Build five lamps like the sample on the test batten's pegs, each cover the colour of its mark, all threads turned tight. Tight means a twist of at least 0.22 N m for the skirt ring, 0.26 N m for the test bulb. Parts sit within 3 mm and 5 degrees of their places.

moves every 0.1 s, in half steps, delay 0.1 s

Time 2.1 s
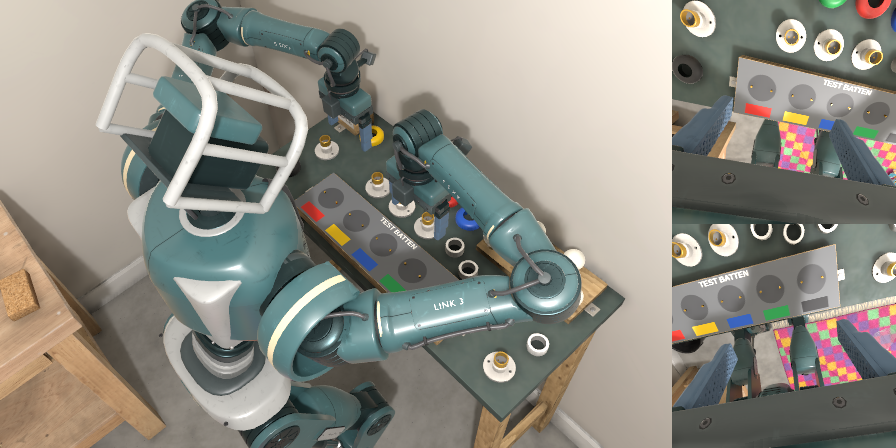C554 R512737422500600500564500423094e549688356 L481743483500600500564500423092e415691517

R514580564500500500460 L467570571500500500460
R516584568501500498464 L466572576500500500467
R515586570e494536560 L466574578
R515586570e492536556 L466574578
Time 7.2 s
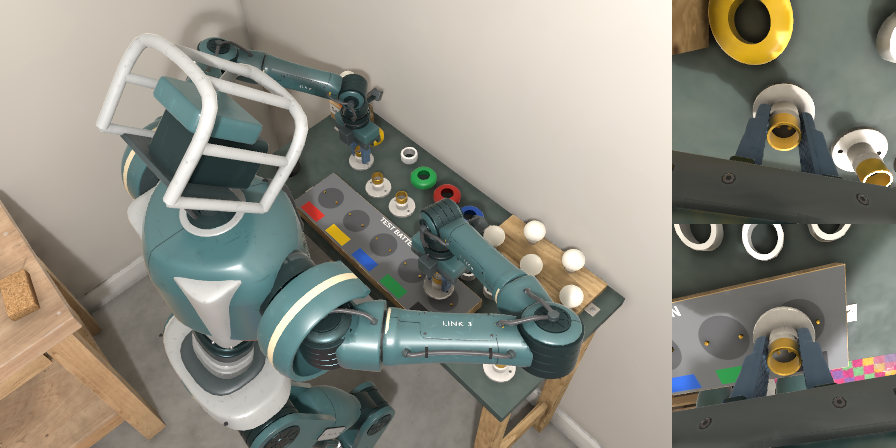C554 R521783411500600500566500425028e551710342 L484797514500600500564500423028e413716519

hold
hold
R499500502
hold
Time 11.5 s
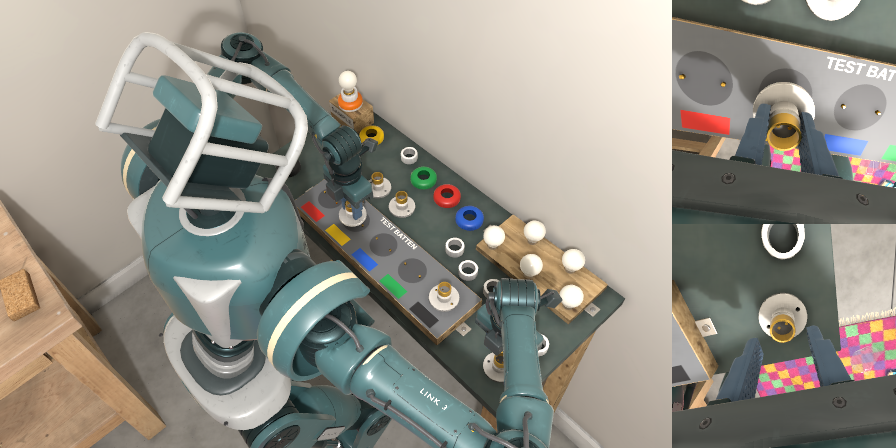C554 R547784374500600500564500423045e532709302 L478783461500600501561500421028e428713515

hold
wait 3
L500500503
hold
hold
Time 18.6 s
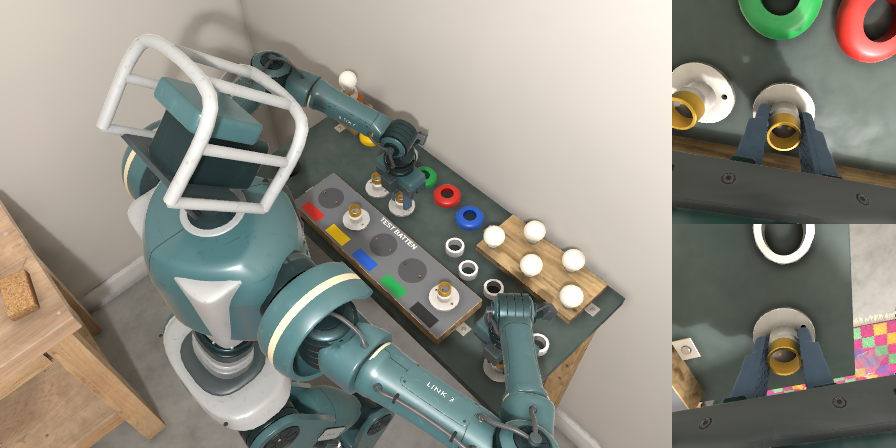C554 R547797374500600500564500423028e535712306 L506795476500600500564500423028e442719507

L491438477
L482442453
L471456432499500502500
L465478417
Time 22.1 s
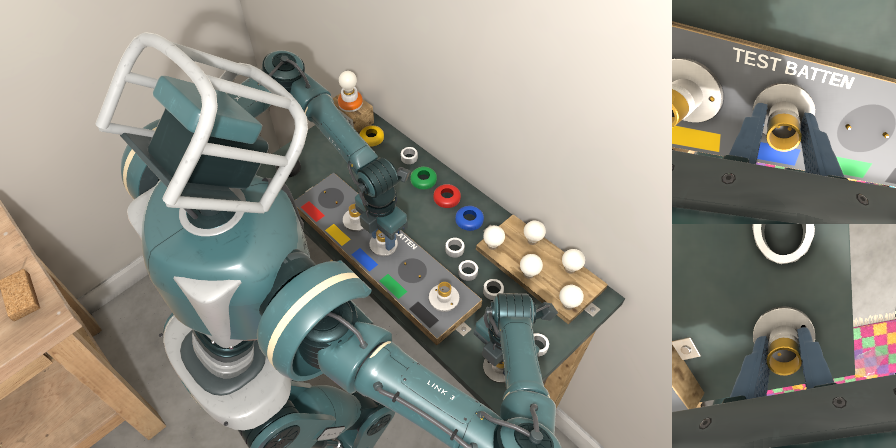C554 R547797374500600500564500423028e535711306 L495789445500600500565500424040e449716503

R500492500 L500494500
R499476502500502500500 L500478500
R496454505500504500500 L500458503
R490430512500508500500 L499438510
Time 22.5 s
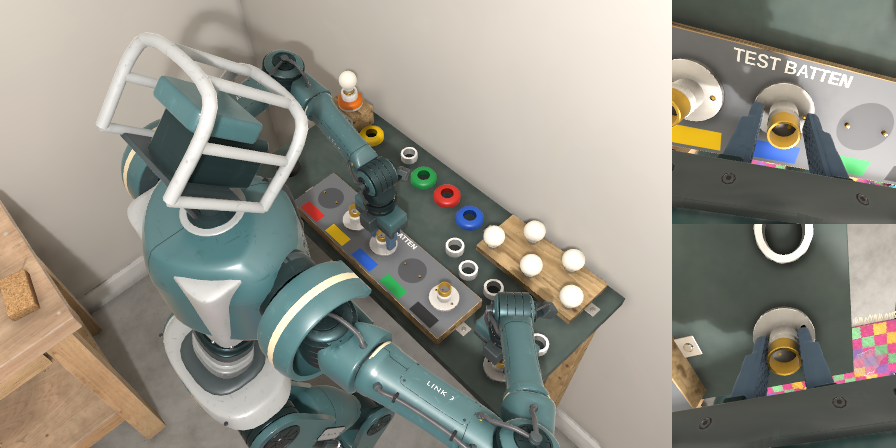C554 R547794374500600500563500423028e535710306 L495788445500600500564500423040e449715503

R478420526500510500500 L498438527500500500505
R463422547499512502500 L497462560
R449434567499512502500 L498492587
R441454581500512500500 L498512600
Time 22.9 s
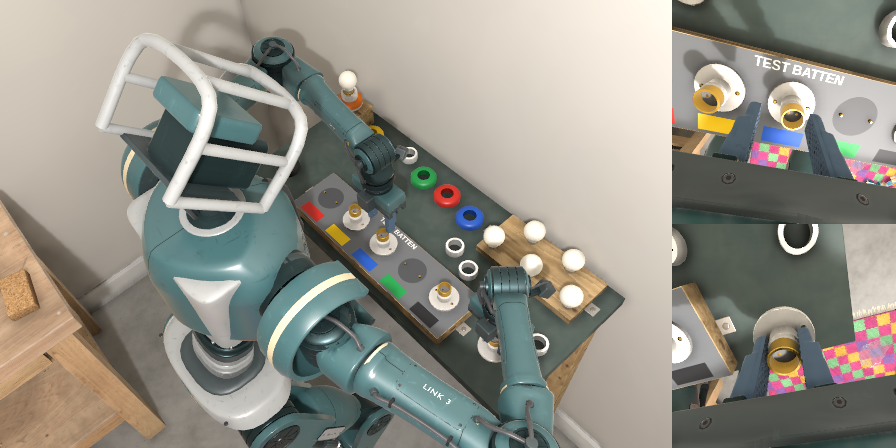C554 R543779380500600500558500418028e535708306 L494777452500600500564500423045e444709507

R437472582500512500500 L496520598
R434482586502512501500e547484599 L497522597
R433486587502512501500e541482613 L499522595
R434490588500512500500 L497520591
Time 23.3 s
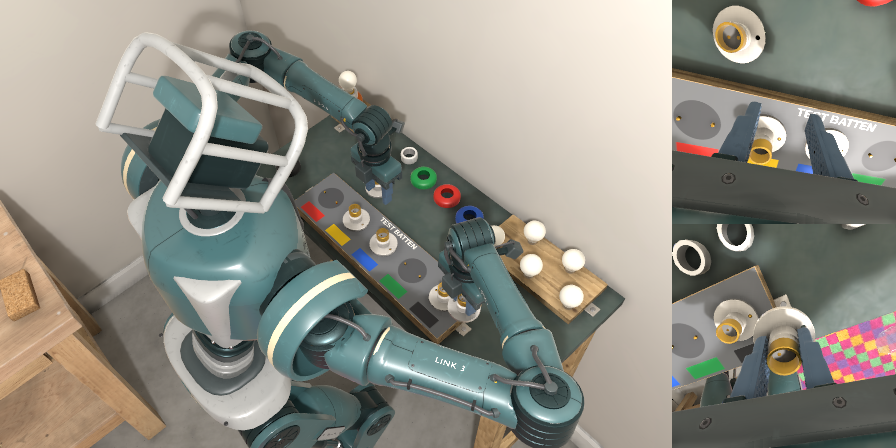C554 R529771397500600500550500414028e546705324 L494780472500600500564500423045e432710513

R433494590500512500500 L497518578
R433500590502514501500 L497512560
R437514582502514501500 L498508540
R448538569502512501500 L500504518
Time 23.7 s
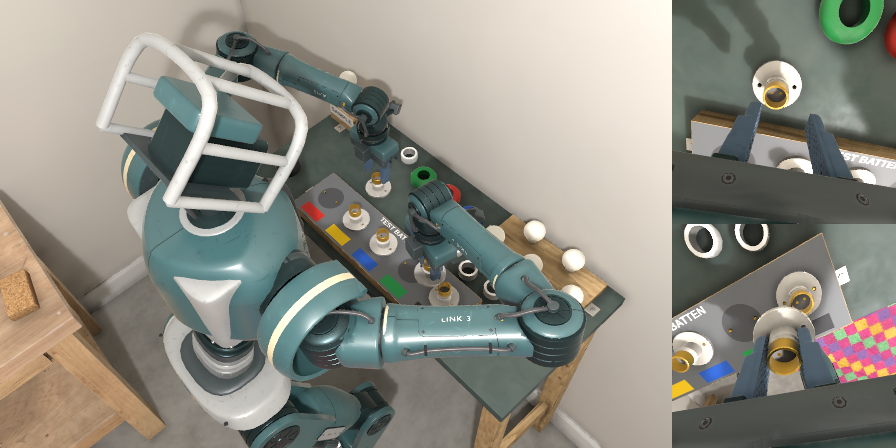C554 R515770416500600499542499409028e551704351 L493784489500600500564500423045e425712516

R463556550501510498500e492526579
R480558527501508498500e493526543 Le500502500
R492544509e497522516
R499524502502502501500e500514500
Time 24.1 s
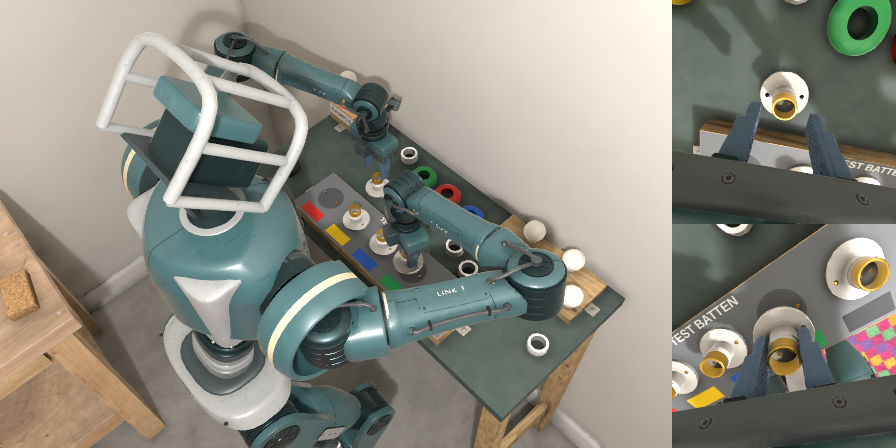C554 R506780427501600499535499406028e550709368 L493784492500600500564500423045e424712516

Re499502502
hold
hold
hold
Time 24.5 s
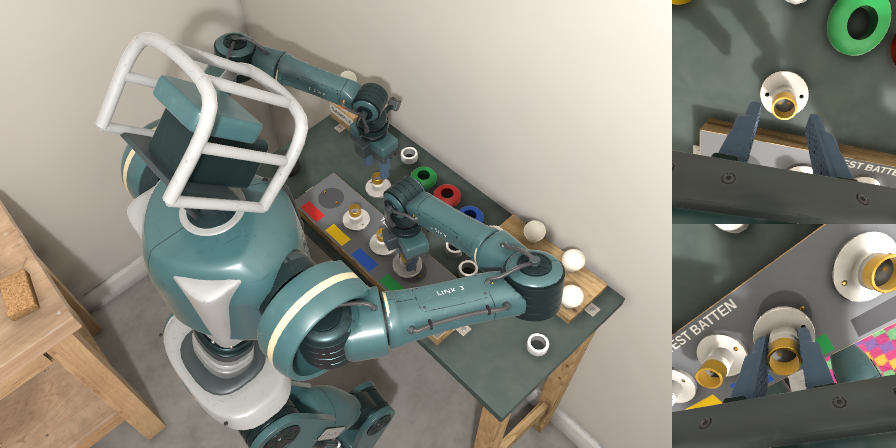C554 R506783428500600500534500406028e550710369 L493784491500600500564500423045e424712516

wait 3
L501500498
R503504500
R506510499
R506512499
R506510499
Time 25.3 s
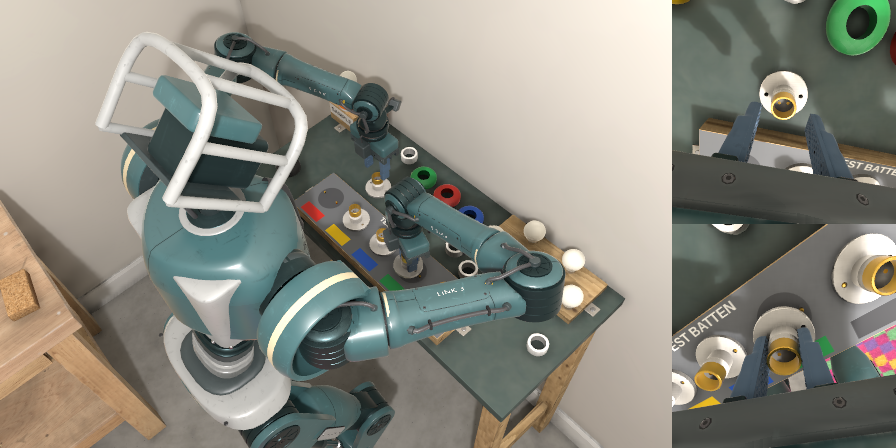C554 R506784427500600500534500406028e550710368 L493784491500600500564500423045e424712516

R506510499
R506510499
R504510501
R504508501
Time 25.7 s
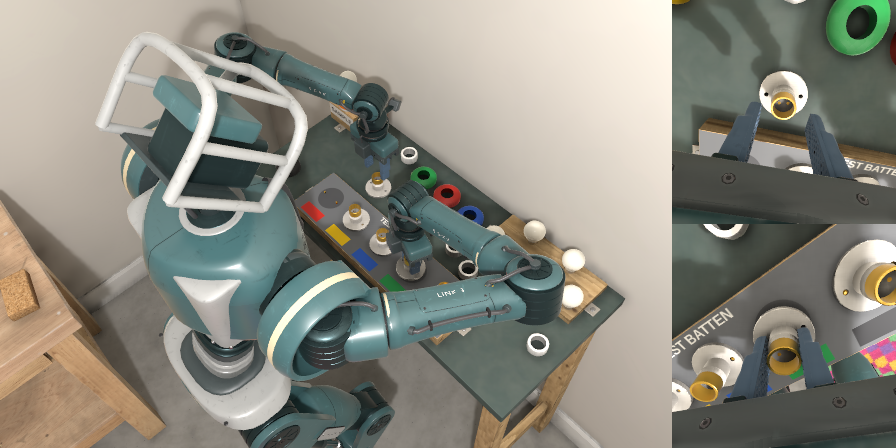C554 R508786427500600500534500406028e550712368 L493784491500600500564500423045e424712516

R504508501
R504508501
R502508501
R500508500
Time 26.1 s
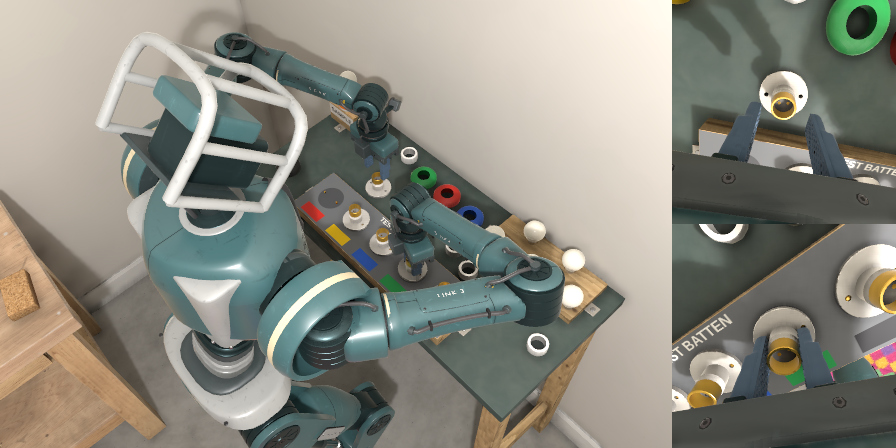C554 R508788428500600500534500406028e550713368 L493784491500600500564500423045e424712516

R498506499
hold
hold
R500500500
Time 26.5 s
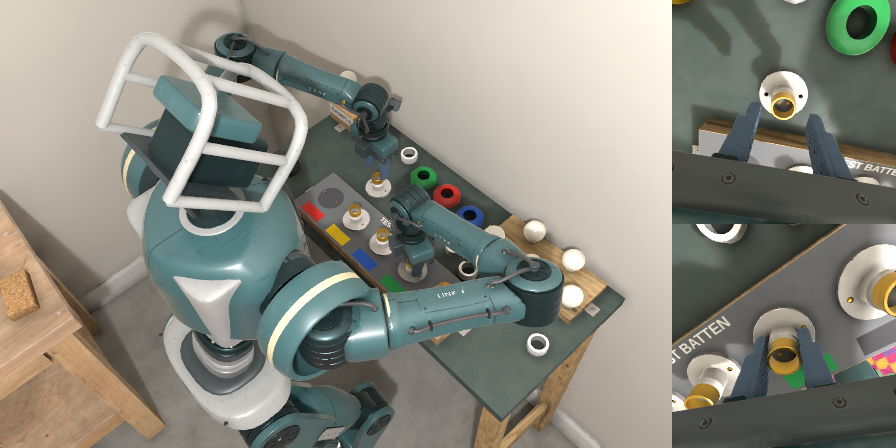C554 R508789428500600500534500406028e550713368 L493784491500600500564500423045e424712516

hold
L498502499
L498516499
L499534502
L499548502500502500500
L500552500e505518497
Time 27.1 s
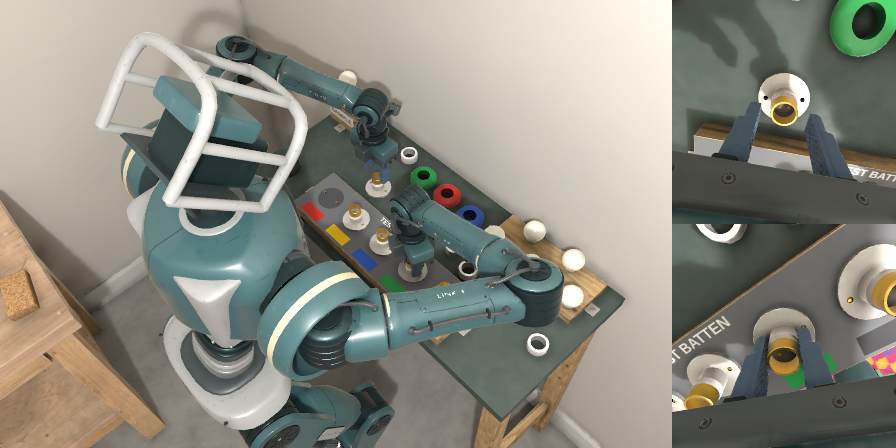C554 R508789428500600500534500406028e550713368 L493789491500600500564500423045e425714516

L501542498
L500528500
L500514500
hold
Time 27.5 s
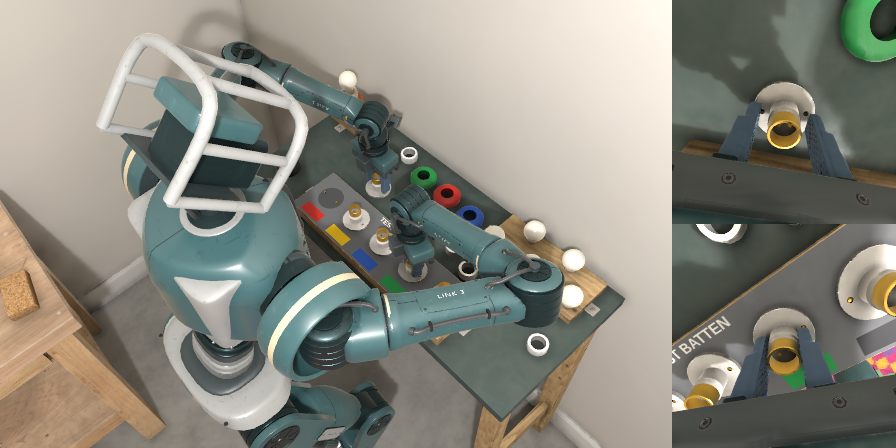C554 R508789428500600500534500406028e550713368 L493797491500600500564500423045e426718515

hold
L500500500500500500478
hold
hold
hold
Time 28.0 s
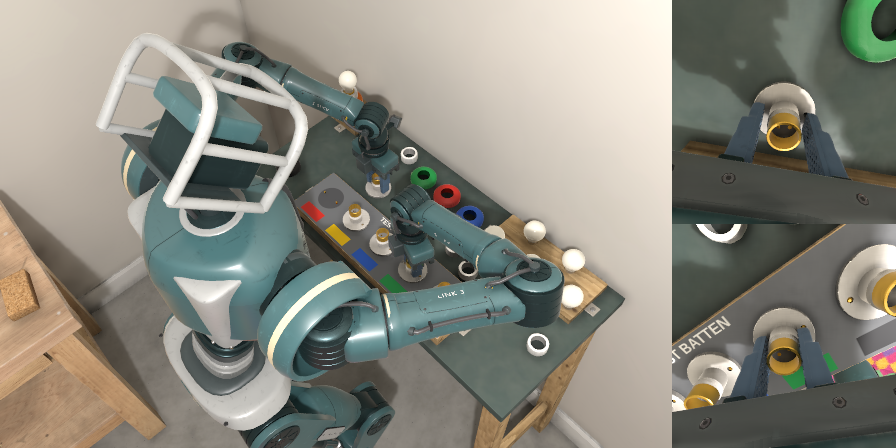C554 R508789428500600500534500406028e550713368 L493797491500600500564500423034e426718515

hold
hold
L500500500500500500493
L500500500500500500504
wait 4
R500502500500500500512
hold
hold
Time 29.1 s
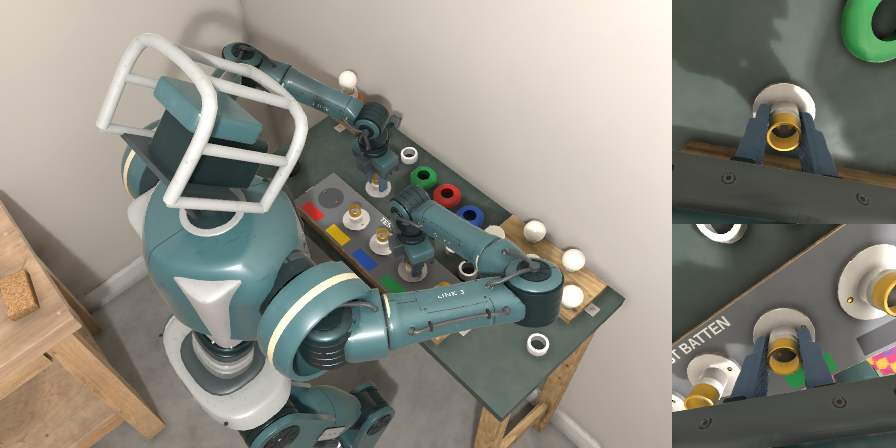C554 R508789428500600500534500406034e550713368 L493797491500600500564500423028e426718515

hold
L500490500
L500474500500502500500
L491452498500504500500
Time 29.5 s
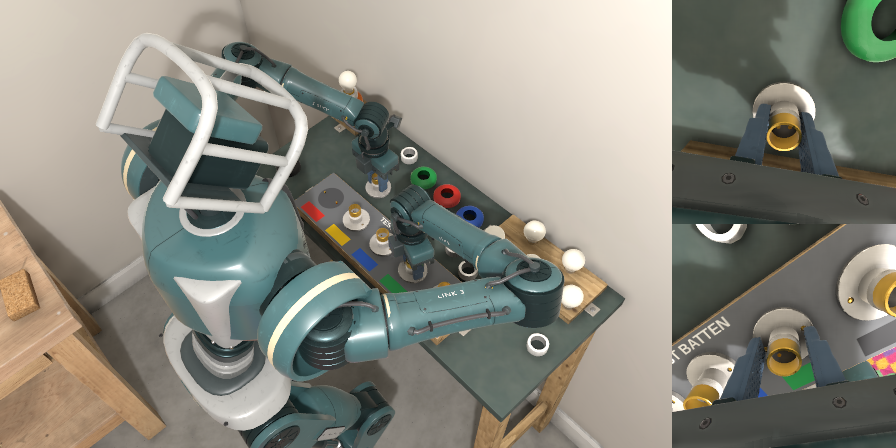C554 R508789428500600500534500406040e550714368 L493796491500600500563500423028e426717515

L476434491500508500500
R500490500 L451434480500510500500
R500474500500502500500 L423456467499512502500
R503456505500506500500 L407480462499514502500
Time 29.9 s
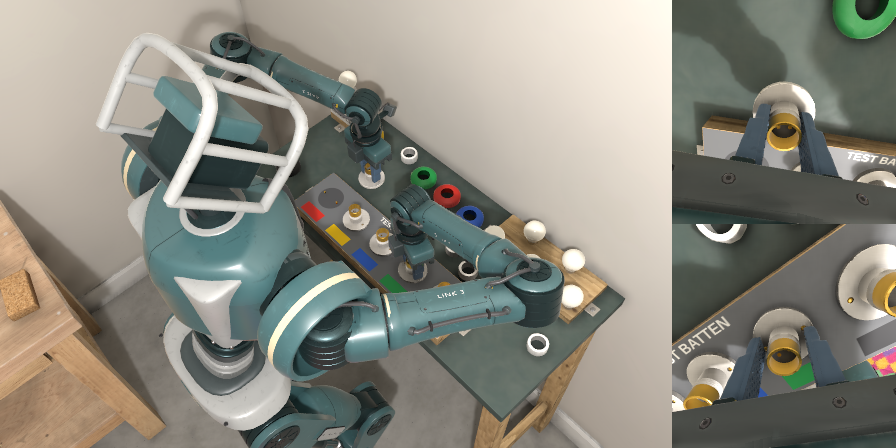C554 R508789428500600500534500406040e550713368 L488784489500600500559500420028e420712517

R514446517501512498500 L403498461500514500500
R533454533500518497540 L413506464500510500500e440494507
R552484554500522497500 L432510472499508502500
R566510568501522496500 L457506483500506503500
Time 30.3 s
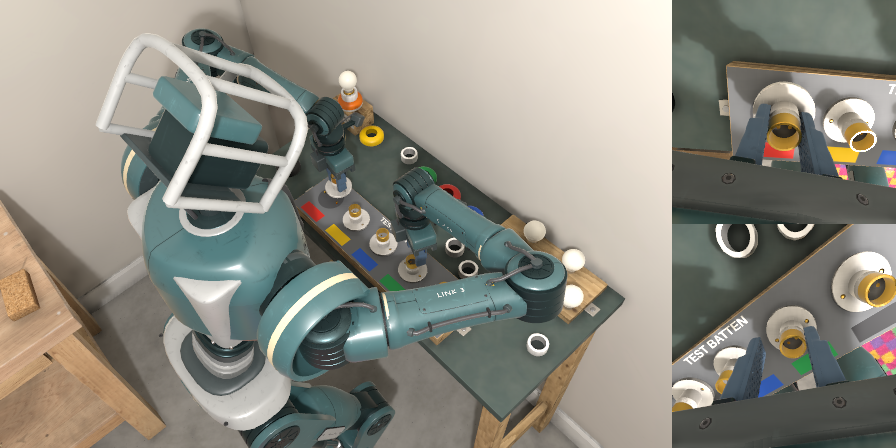C554 R512779431501600500526500404042e550708368 L468782481501600500552500414028e406710520

R572520573501522496500 L481504492
R572520573501522496500
R571520575501522496500
R569518573501522496500
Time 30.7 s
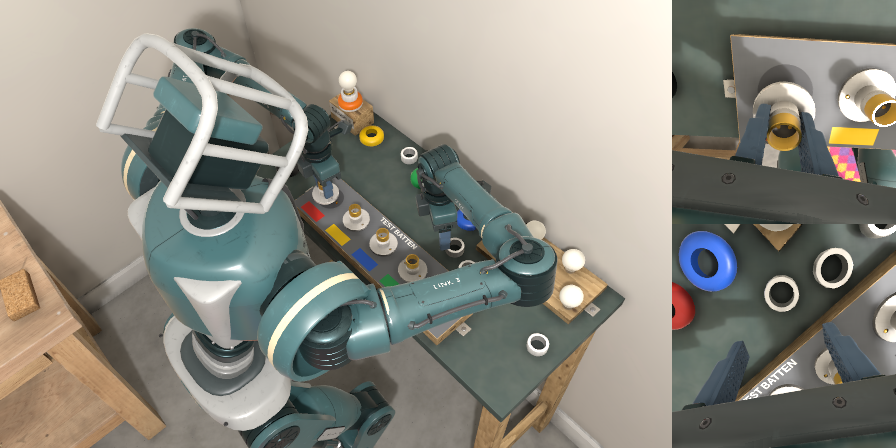C554 R528782448504600500508499400080e547711379 L463783479500600500550500413028e403710520

R564518567501520496500
R556514557501518496500
R544512544501514496500
R528508529503508497500
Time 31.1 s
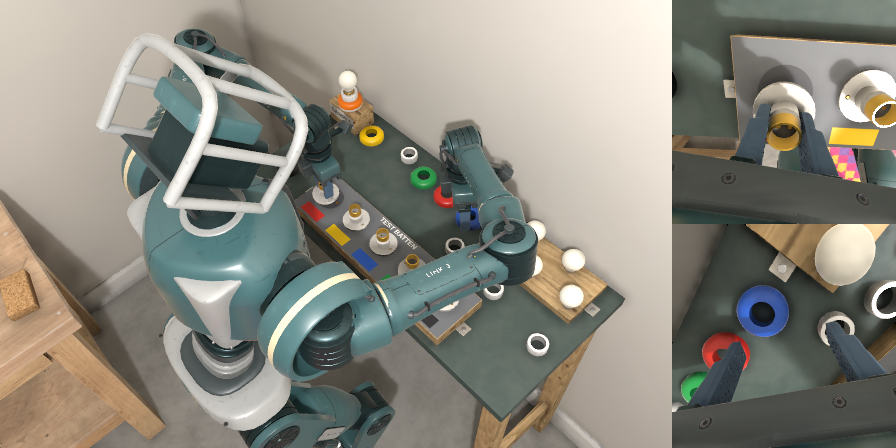C554 R540786461506600499493499400080e543714389 L463783479500600500550500413028e403710520

R514504514501504498500
hold
hold
hold
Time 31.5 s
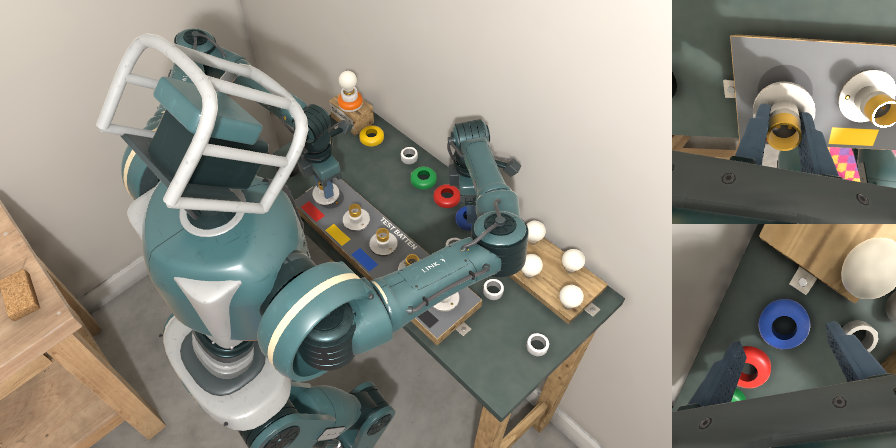C554 R543787464506600499490500400080e542715391 L463783479500600500550500413028e403710520

L500502500
L503506503
L505508504
L505510504
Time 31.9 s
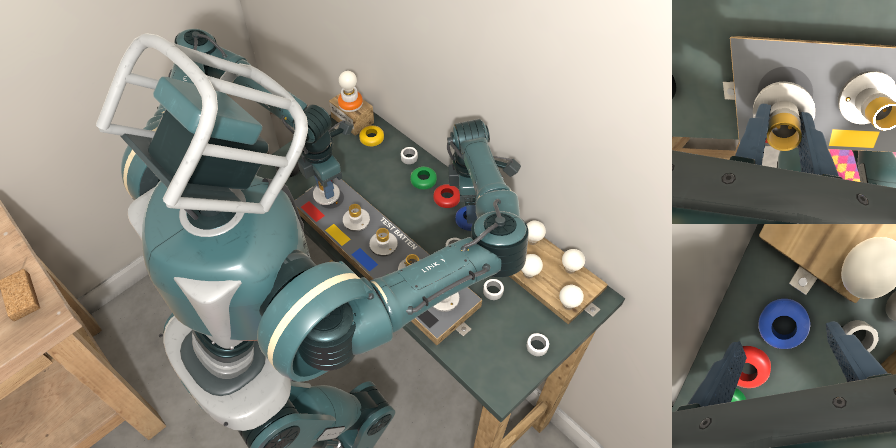C554 R543787464507600499491500400080e542715391 L463784479500600500550500413028e403711520

L503510503
L505510504
L505510504
L505510504
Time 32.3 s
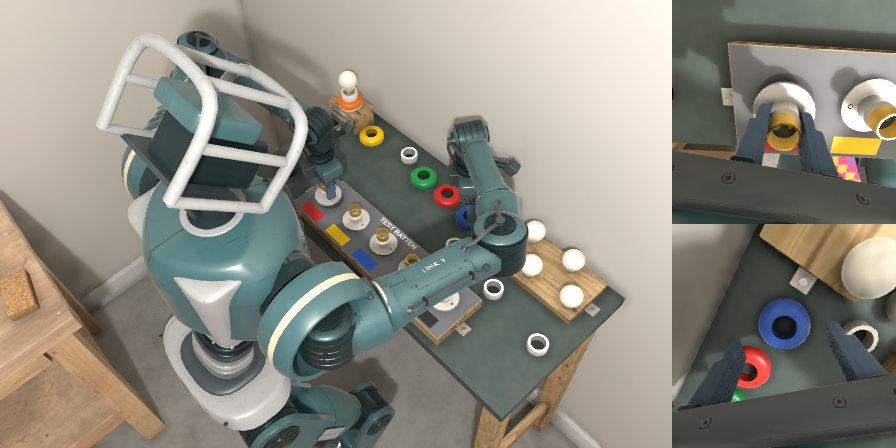C554 R543787464507600499491500400080e542715391 L464786480500600500550500413028e404712520

L503510503
L503508503
L503508503
L502508501
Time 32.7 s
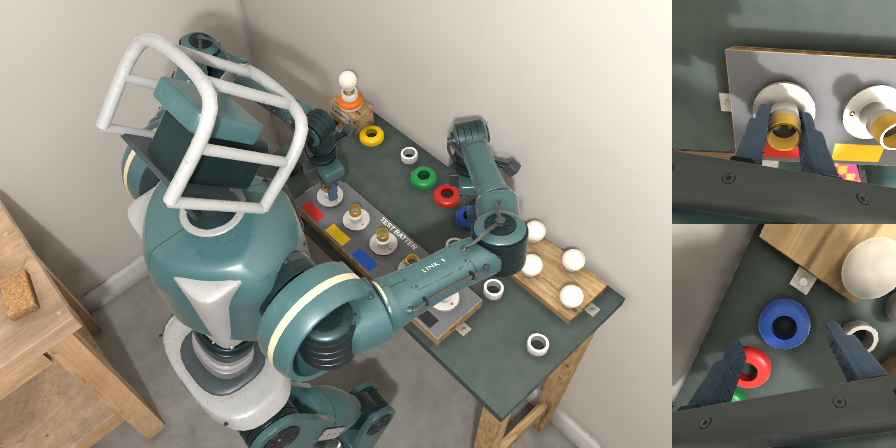C554 R543787464507600499491500400080e542715391 L465788480500600500550500413028e404713520

L500508500
hold
L500502500
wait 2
L500502500500498500513
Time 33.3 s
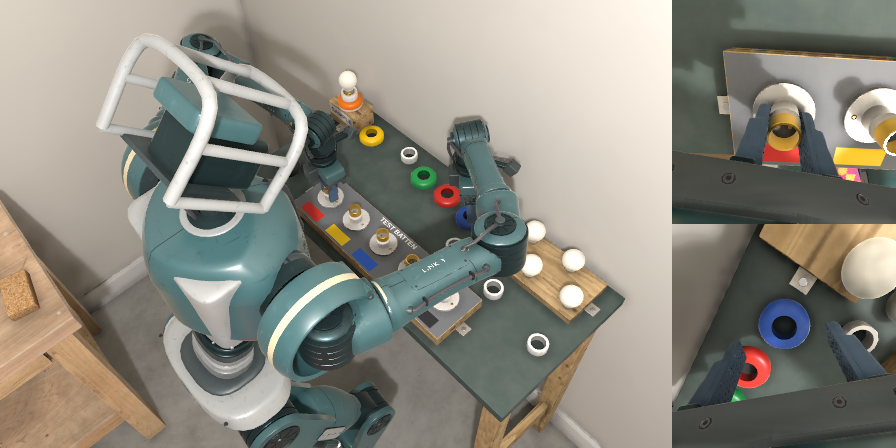C554 R543787464507600499491500400080e542715391 L465789480500600500550500413028e405713520

hold
L500502500500500500500
L500500500
R500506500 L500494500
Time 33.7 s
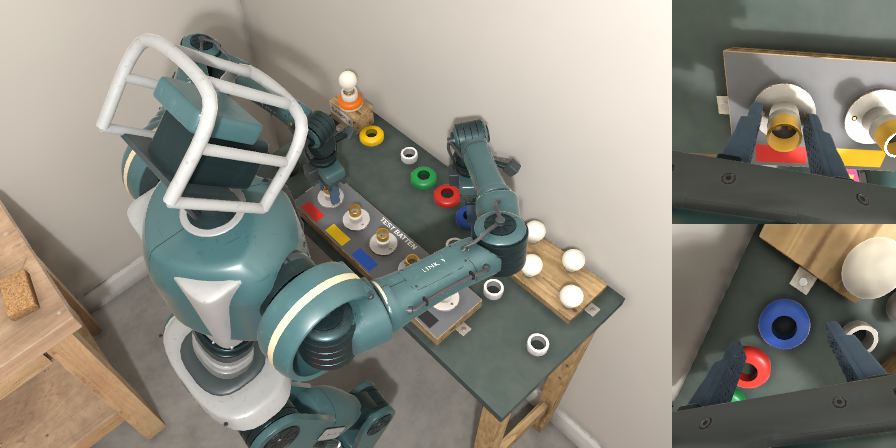C554 R543787464507600499491500400080e542715391 L465790480500600500550500413041e405713520

R500522500 L500474500500496500500
R500540500 L502456507500482500500
R498552499 L511448527500456500500
R498552499 L522456549500432500540
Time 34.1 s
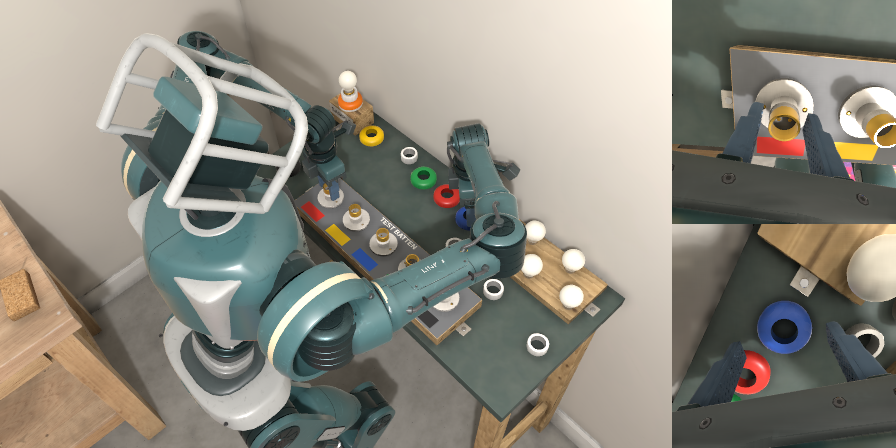C554 R543792464507600499491500400080e541719392 L465783482500600500558500419041e403710520

R500540500 L534482575500418500540
R502524501501500498477 L543508593500414500540e508500499
L546518601498412499539e517504498
R500502500500500500500 L548518602500412500500e521504499
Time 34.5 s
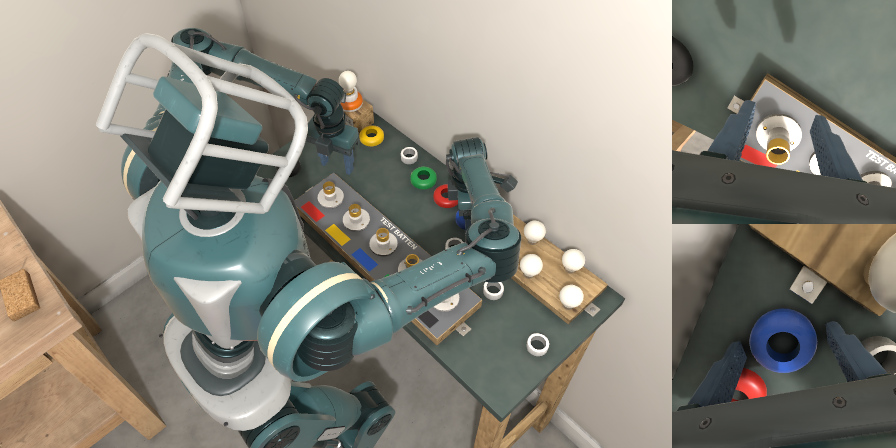C554 R543800464507600499491500400073e540721392 L473781498500600500594500466065e404710520

L546520601500412500500
L547518599500414500500
L546516595501418498500
R500502500500500500493 L540516586501426498500
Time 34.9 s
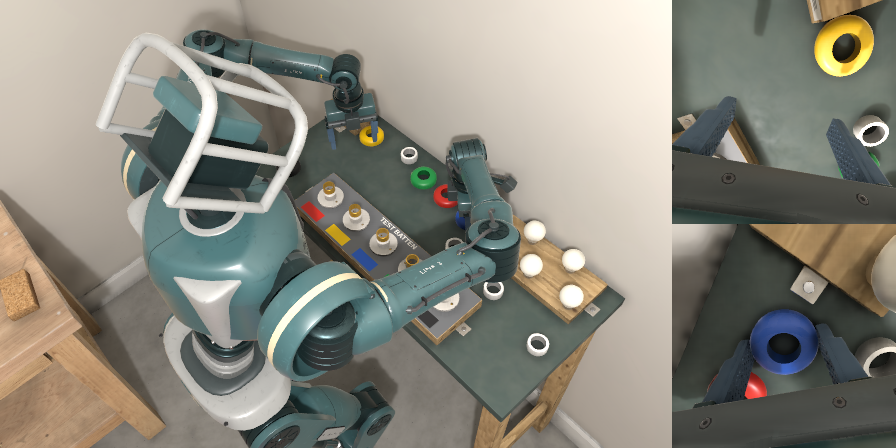C554 R543800464507600499491500400061e540722392 L482784517499600499598501522090e409712519

R500502500500500500504 L532514568501440498500
L523510548500460500500
L512506523502480501500
hold
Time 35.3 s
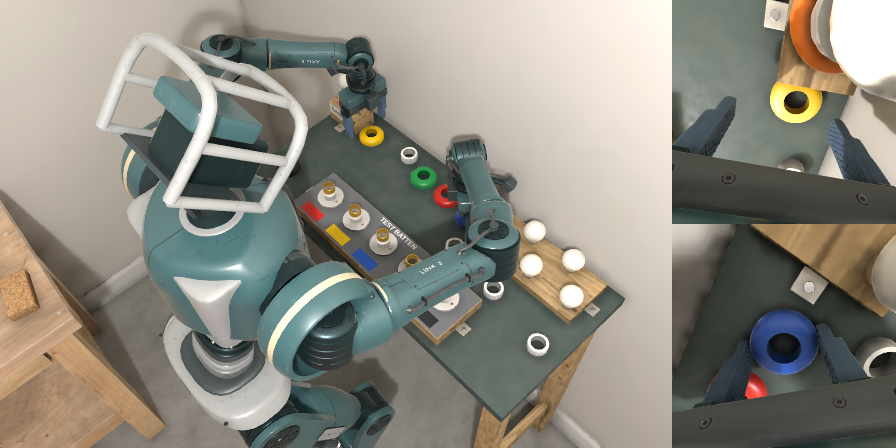C554 R543800464507600499491500400061e540722392 L489787533500600499577501563090e418714518

L500500500
L500500500501502498500
L500500500
hold
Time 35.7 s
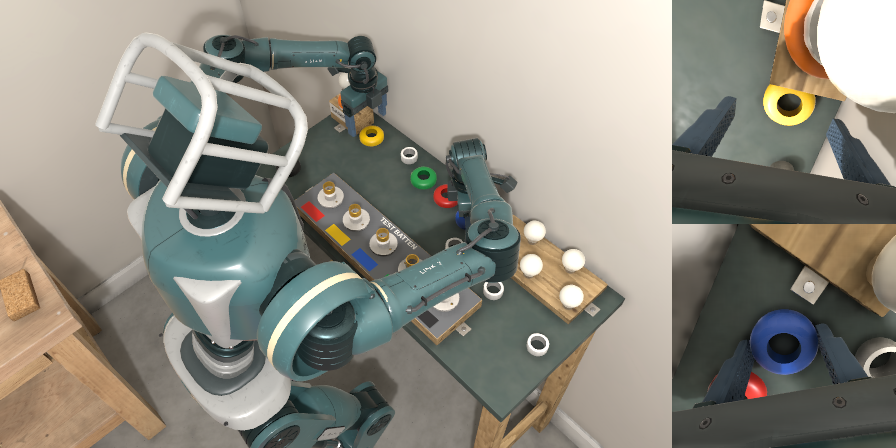C554 R543800464507600499491500400061e540722392 L489787533500600500577500564090e418714518

hold
R498482499 L501518498
R494462498 L503536497
R478440495 L503548497
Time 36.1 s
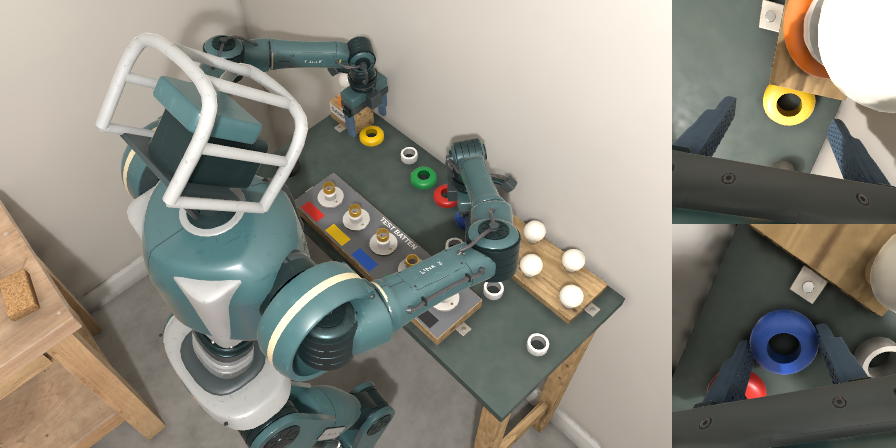C554 R543797464507600499491500400061e541719392 L489789533500600500577500564090e418716518

R457432485e515454482 L501550498
R431438476 L500540500
R412456468 L500528500500500500467
R399468465 L500514500
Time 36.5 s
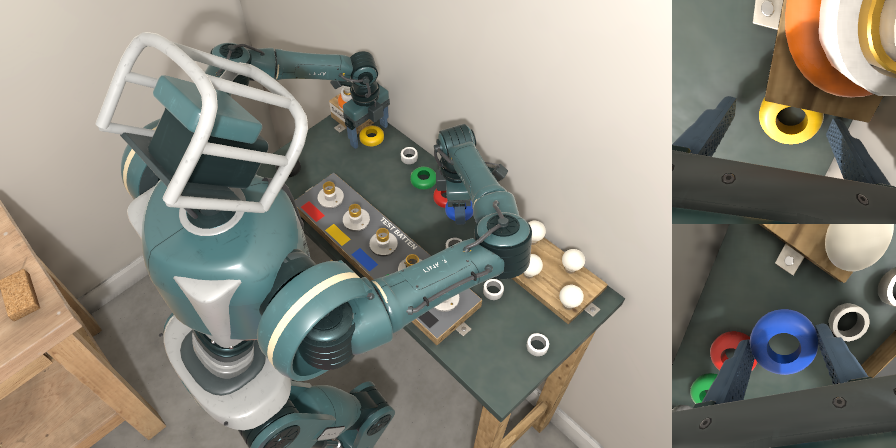C554 R532785460508600500491500400061e543711388 L490798533500600500577500564090e420720516

R397474464
R397476464
R397476464
R400478466
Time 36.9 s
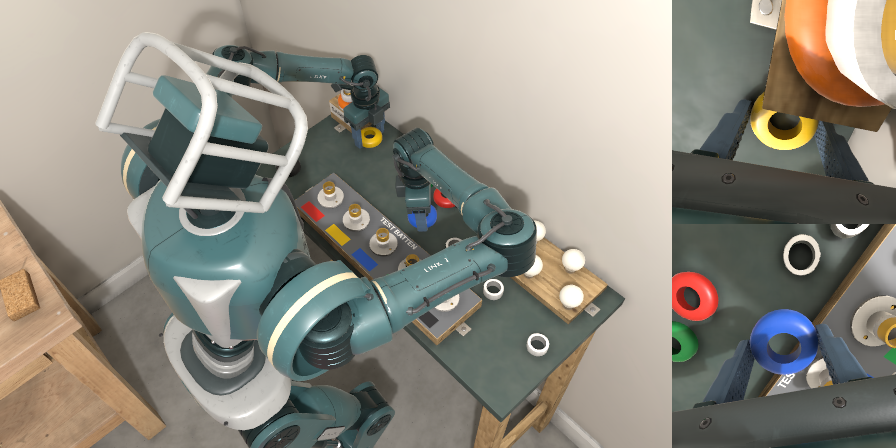C554 R513779453508600500491500400061e544709388 L490800532500600500577500564061e420720516

R409484469
R434500476 L500500500500500500494
R459514487
R481516495
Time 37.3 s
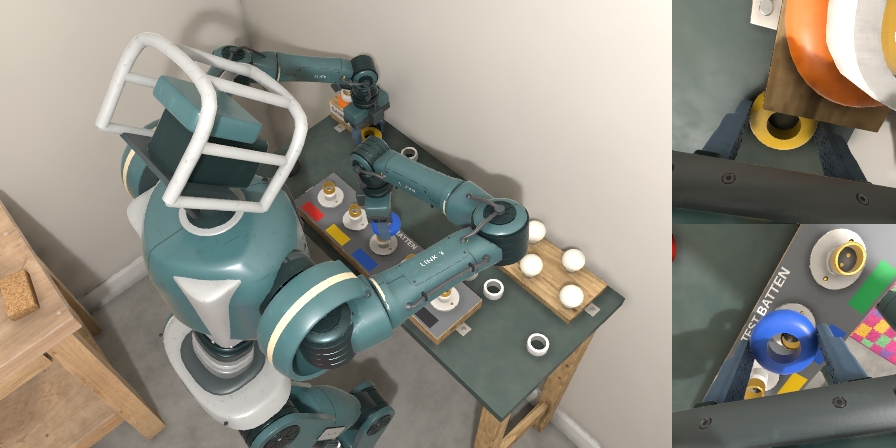C554 R495776447508600500491500400061e541708392 L489800532500600500577500564061e420720516

hold
hold
R500500500
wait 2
R501502498
R504504498
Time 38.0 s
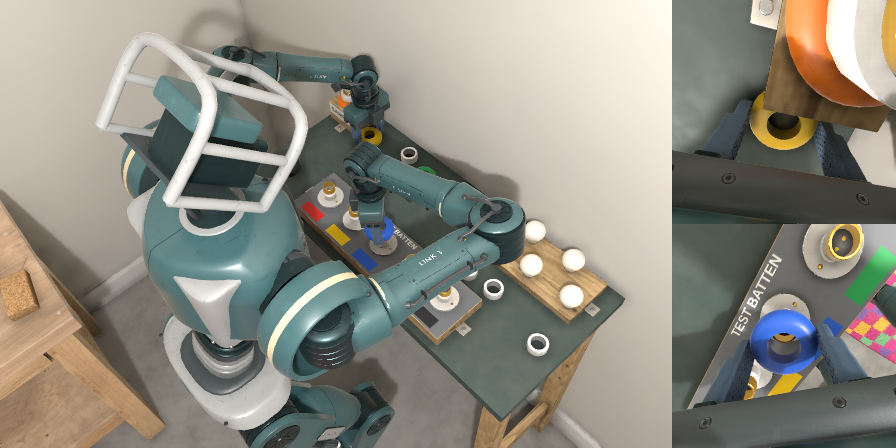C554 R492778446507600499491500400061e541709393 L489800532500600500577500564061e420720516

R505506497
R506506499
R506508499
R507508498
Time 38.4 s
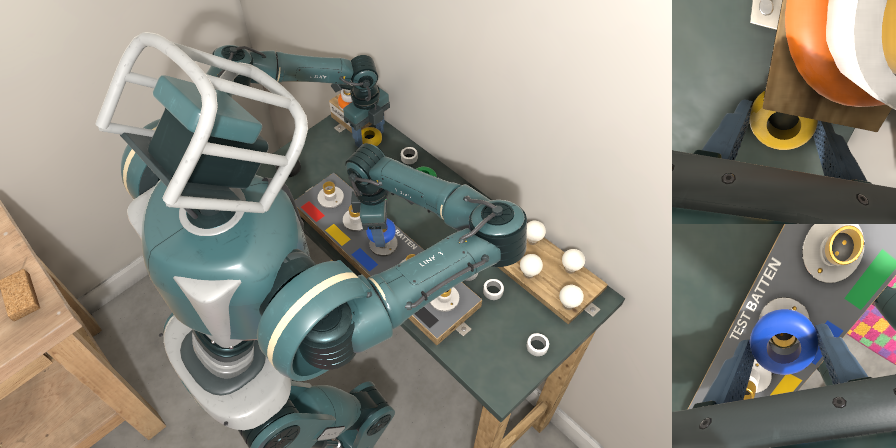C554 R493779446507600499491500400061e541710392 L489800532500600500577500564061e420720516

R504510498
R501510498
R500510500
R500510500
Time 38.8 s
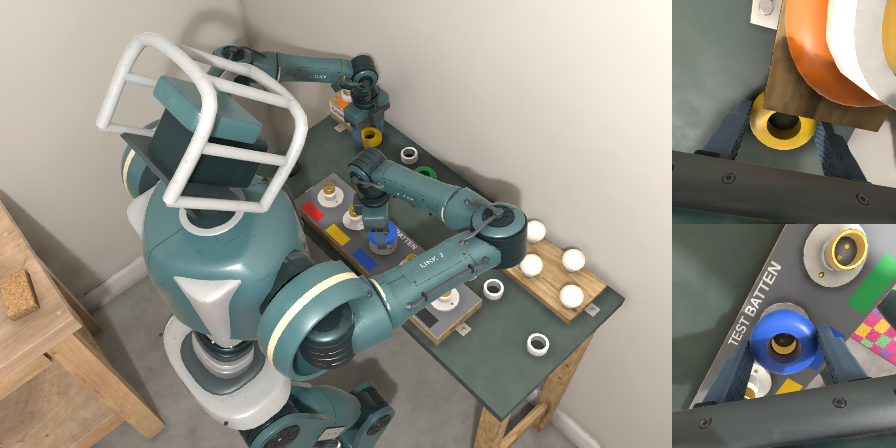C554 R494782445507600499491500400061e541711392 L489800532500600500577500564061e420720516

R499512502
R499512502
R500510500
R500510500
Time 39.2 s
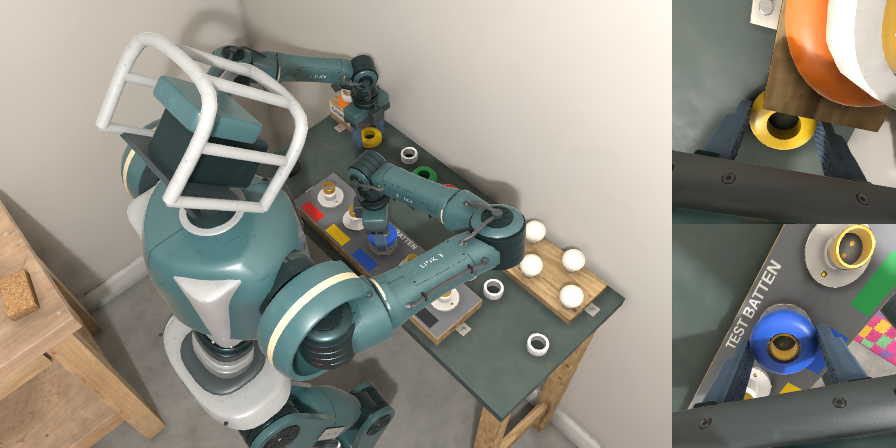C554 R494784445507600499491500400061e541712392 L489800532500600500577500564061e420720516

R500510500
R500510500
R500510500
R500510500
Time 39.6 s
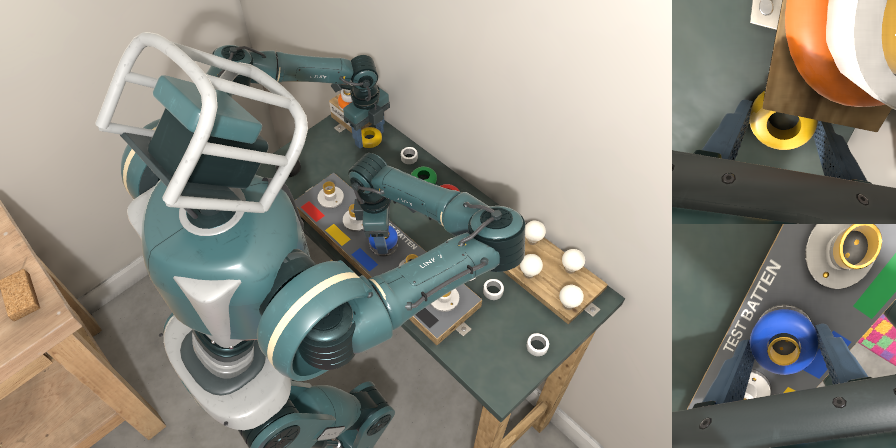C554 R494786445507600499491500400061e541713392 L489800532500600500577500564061e420720516

R500510500
R500510500
R500510500
R500510500
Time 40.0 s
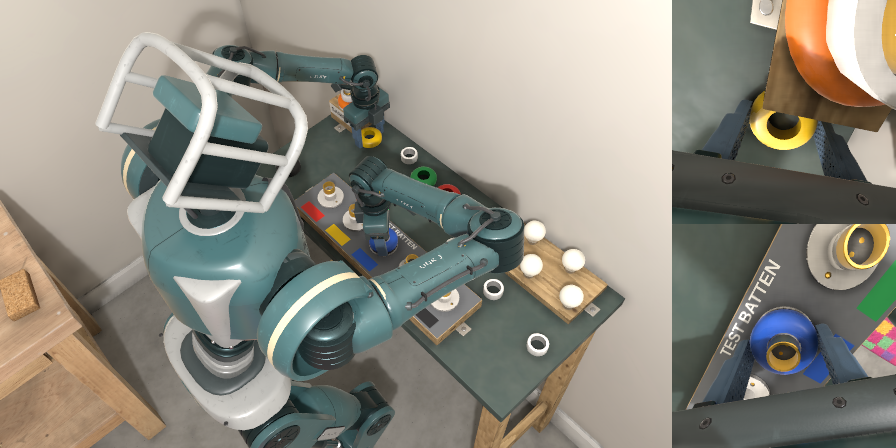C554 R494789445507600499491500400061e541715393 L489800532500600500577500564061e420720516

R500510500
R500508500
hold
R498502499
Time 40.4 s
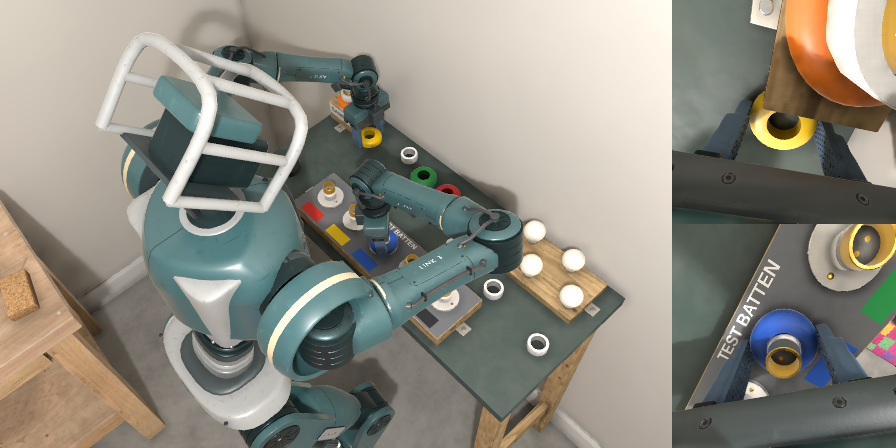C554 R494790445507600499491500400061e541716393 L489800532500600500577500564061e420720516

hold
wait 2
R500500500500500500513
hold
hold
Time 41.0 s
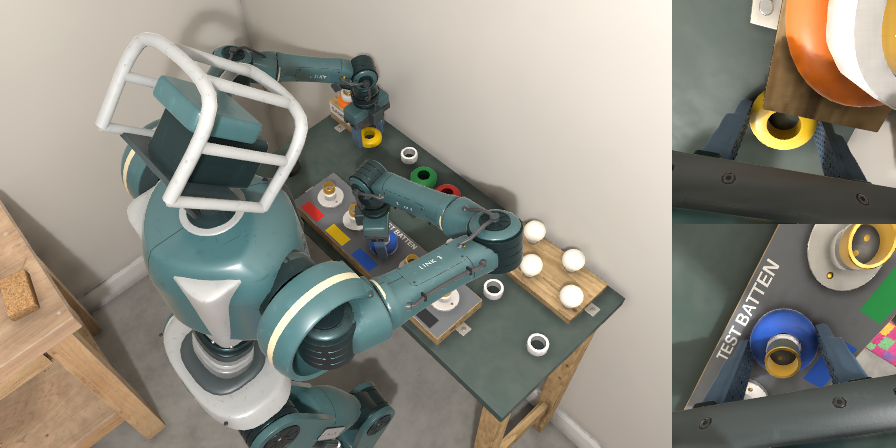C554 R494790445507600499491500400070e541716393 L489800532500600500577500564061e420720516

hold
R500492500 L500490500
R500472500 L500472497
R508448496499498502483 L497454482
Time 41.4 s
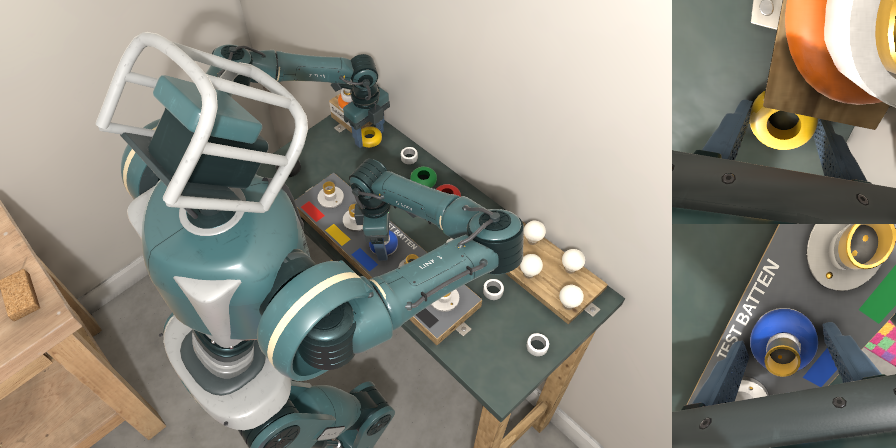C554 R494788445507600499491500400074e541714392 L489797532500600500577500564061e420719517

R522428489500494503500e518450476 L494444454
R542430478500494503500e525452448 L492448425e472468508
R568454463500494503500 L488460404
R589482452500492503500 L486472392
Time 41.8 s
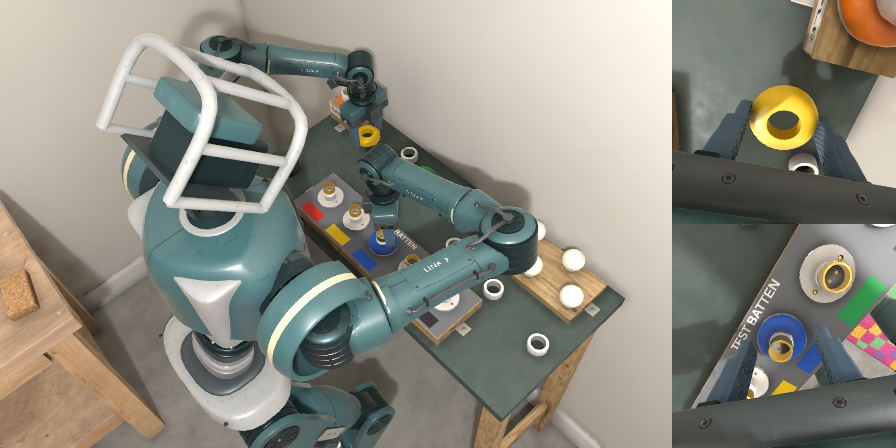C554 R502775441505600500495500400057e546706382 L488787518500600500577499564061e415713518

R596504447499492504500 L487476388
R595514449499492504500 L486476389
R595520449499494502500 L486476389
R598520448499494502500 L487476388
